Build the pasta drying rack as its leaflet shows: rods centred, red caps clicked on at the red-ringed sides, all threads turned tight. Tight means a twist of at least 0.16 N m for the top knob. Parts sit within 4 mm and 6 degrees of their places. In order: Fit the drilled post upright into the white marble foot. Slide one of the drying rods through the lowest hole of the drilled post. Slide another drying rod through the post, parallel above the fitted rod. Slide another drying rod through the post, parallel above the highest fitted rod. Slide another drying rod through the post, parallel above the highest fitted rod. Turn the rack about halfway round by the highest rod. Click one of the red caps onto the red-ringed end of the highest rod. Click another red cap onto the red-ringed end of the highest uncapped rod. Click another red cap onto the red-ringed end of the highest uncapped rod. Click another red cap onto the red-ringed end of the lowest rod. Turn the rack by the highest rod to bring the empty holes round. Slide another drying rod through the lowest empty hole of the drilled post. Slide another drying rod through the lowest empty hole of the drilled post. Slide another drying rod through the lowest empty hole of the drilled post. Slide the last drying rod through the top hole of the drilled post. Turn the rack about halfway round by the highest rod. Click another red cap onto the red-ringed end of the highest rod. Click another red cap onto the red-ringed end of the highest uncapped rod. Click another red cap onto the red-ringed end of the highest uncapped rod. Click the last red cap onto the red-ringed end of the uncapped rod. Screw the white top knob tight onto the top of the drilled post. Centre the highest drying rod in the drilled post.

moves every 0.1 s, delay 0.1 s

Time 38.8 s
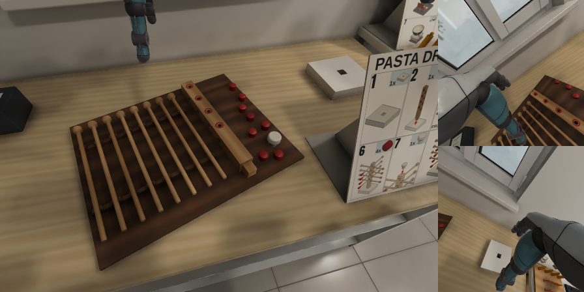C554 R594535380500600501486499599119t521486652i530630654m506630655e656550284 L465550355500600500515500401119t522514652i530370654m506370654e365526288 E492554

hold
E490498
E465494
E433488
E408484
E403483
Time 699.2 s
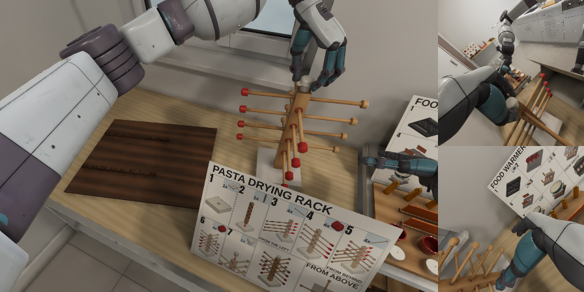C548 R607611339436538566575545547119t522487652i530630654m506630655e665554189 L556572374500600498427502568033t522469653i534416655m509414655e445551352 E517548

L499501501
hold
L499501500
hold
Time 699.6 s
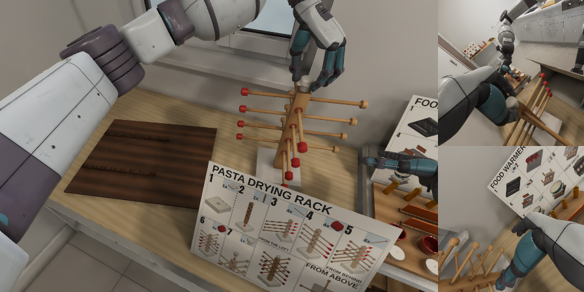C548 R607610339435538566575545547119t522487652i530630654m506630655e666554189 L556572374500600498427502568033t522469653i534415655m509415655e445551352 E517548

hold
hold
hold
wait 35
L500500500500480500500
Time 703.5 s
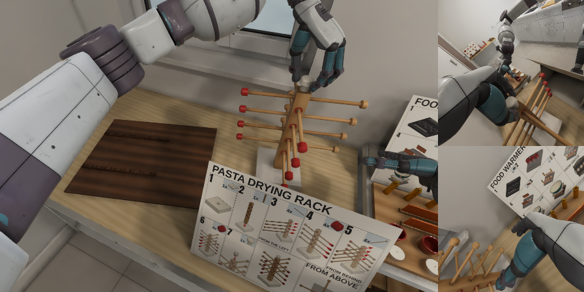C548 R607611339435538566575546547119t522487652i530630654m506630655e665554189 L556572374500600498427502568033t522469653i534415655m509415655e445551352 E517548

L499500500500460500500e456496497
L497499499500450500500e446489496
L496497498500452499500
L498500497500455498500
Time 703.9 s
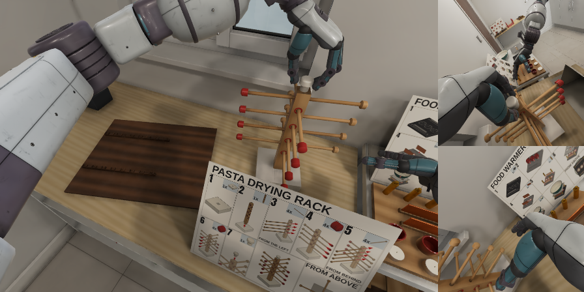C548 R607611339435538566575545547119t522487652i530630654m506630655e666554189 L556572374500600498403500524033t522469653i534415655m509415655e432549351 E517548

L501499499500457498500e472486496
L502500499500458499500e480476497
L500500499501459499500
L500499497501458499500e499478500
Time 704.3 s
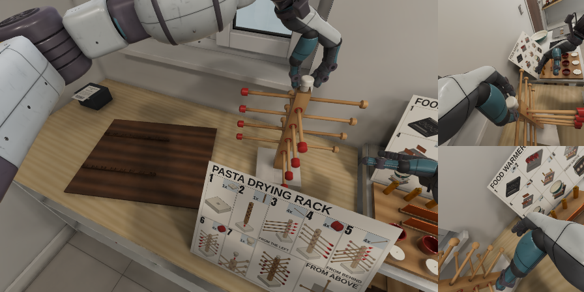C548 R607611339435538566575546547119t522487652i530630654m506630655e665554189 L556572373501600498406500465033t522469653i534415655m509415655e421543350 E517548

L500500497501456500500
L501499498501455500500
L502500499501452500500e531486505
L502500499500448500500
